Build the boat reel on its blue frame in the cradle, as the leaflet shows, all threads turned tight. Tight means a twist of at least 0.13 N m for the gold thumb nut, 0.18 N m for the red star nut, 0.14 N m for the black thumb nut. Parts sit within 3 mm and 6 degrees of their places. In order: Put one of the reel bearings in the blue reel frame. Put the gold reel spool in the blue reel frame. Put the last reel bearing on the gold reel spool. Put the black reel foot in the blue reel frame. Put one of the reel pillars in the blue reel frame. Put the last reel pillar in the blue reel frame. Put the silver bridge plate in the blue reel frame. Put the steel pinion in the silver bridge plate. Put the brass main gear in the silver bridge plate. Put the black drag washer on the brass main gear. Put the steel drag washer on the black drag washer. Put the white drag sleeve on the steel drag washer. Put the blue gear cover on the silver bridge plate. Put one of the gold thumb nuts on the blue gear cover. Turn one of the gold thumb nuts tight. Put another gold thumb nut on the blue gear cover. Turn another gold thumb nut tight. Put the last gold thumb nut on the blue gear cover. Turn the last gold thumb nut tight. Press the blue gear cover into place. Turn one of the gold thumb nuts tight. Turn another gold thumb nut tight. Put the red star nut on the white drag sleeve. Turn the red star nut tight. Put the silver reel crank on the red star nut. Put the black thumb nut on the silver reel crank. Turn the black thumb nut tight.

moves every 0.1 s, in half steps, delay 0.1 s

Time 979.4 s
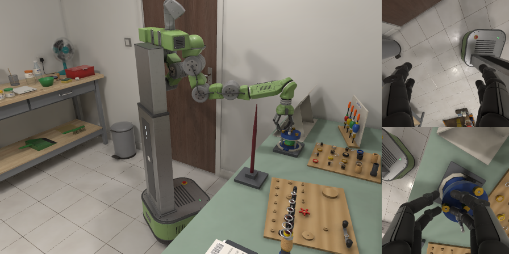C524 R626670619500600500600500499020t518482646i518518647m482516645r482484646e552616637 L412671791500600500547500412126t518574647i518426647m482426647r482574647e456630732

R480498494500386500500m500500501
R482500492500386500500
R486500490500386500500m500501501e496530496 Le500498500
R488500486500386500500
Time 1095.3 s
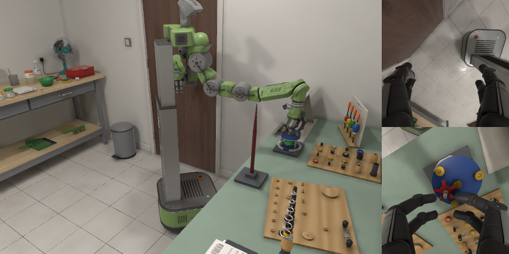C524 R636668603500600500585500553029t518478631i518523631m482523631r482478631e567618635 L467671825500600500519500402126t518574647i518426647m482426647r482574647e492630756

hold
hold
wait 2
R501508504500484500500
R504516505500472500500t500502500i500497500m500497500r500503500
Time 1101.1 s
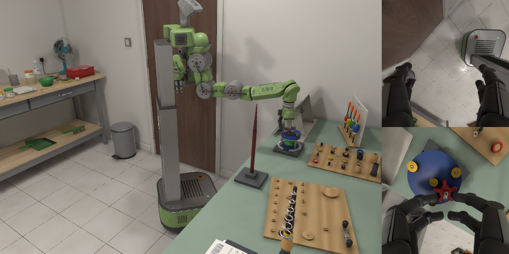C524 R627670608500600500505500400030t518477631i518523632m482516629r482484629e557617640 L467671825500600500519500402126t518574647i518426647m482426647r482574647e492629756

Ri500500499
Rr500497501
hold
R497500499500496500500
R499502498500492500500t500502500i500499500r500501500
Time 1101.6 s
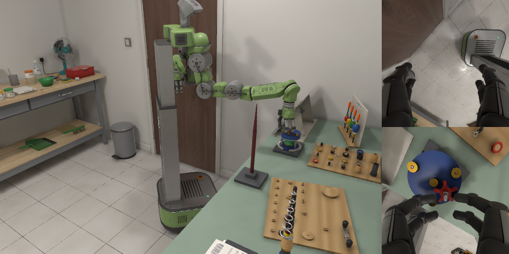C524 R627670608500600500505500400030t518477631i518523631m482522630r482478630e557617640 L467671825500600500519500402126t518574647i518426647m482426647r482574647e492629756

R499502498500492500500t500506500i500495500m500495500r500505500
hold
Ri500495500r500505500
Rt500503500i500495500m500495500r500505500
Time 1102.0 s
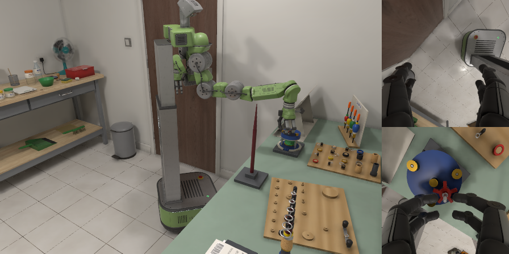C524 R627671607500600500510500400022t518482631i518520631m482519630r482481631e557617640 L467671825500600500519500402126t518574647i518426647m482426647r482574647e492629756

Ri500495500m500495500r500505500
Rt501500500i500495500r500505500
Rt500498499i500500499m500495500r500505500
Rt500501498i500497498m500498499r500502499
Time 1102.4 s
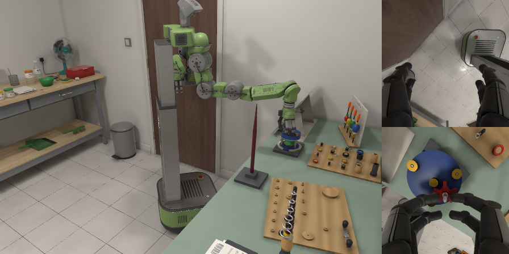C524 R627670607500600500510500400016t518483631i518516632m482513630r482487631e557617640 L467671825500600500519500402126t518574647i518426647m482426647r482574647e492629756

R496498501t500504498i500493496m500495497r500504497
Rt500507497i500489494m500493495r500507495
Rt500507497i500488494m500493496
Rt500508496i500487494m500494497r500507497
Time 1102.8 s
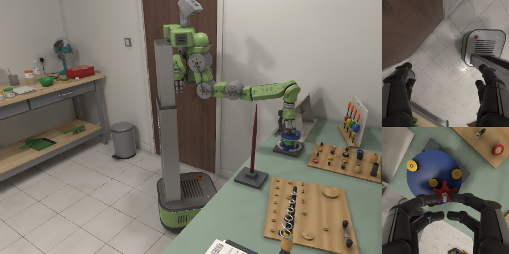C524 R627671607500600500510500400016t518484630i518516631m482507627r482493627e557617640 L468671825500600500519500402126t518574647i518426647m482426647r482574647e492629756

R497498503500510500500m500496499
R496498508500528500500
R495498510500542500500r500504498
R496500512500546500500
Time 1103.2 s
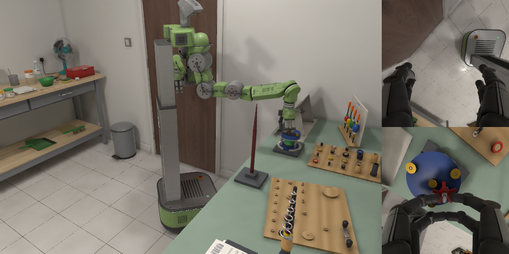C524 R627670607500600500501500400016t518484631i518516631m482507627r482494627e557617640 L467671825500600500519500402126t518574647i518426647m482426647r482574647e492629756

R497500511500548500500
R498500513500548500500
R499500511500538500500
hold
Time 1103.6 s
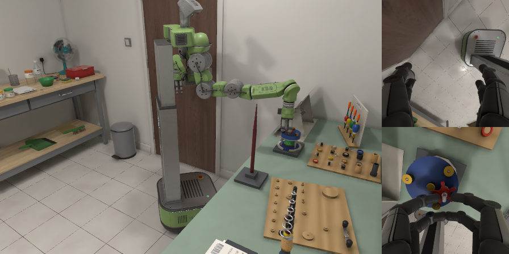C524 R627670609500600500471500404017t518484631i518517632m482507627r482494627e557615641 L467671825500600500519500402126t518574647i518426647m482426647r482574647e492629756

hold
R497502503
R496502501501496502500t500504498i500493497m500498499r500502499
R496500499501486502500t500499500i500499500m500500501r500500501
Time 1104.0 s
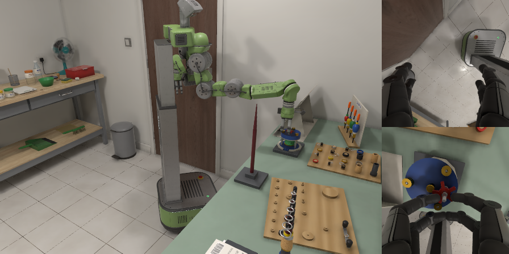C524 R627670610501600500464500407017t518484631i518517632m482507627r482494627e557615641 L467671825500600500519500402126t518574647i518426647m482426647r482574647e492629756

R495500497500480500500i500501500m500501500r500499500
R495498497500478500500t500497500i500502500m500502500r500498500
R496496499500486500500t500497500i500503500m500503499r500497499
Rt500496500i500504500m500504500r500496500
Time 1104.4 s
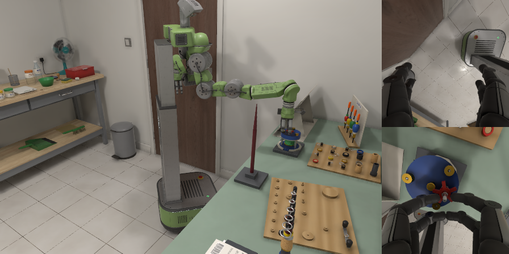C524 R627670609500600500479500402020t518482631i518518632m482508628r482492628e557615641 L467671825500600500519500402126t518574647i518426647m482426647r482574647e492629756

Rt500494500i500507499m500512502r500488502
Rt500496500i500504499m500512503r500488503
Ri500501499r500489502
Ri500499499m500505501
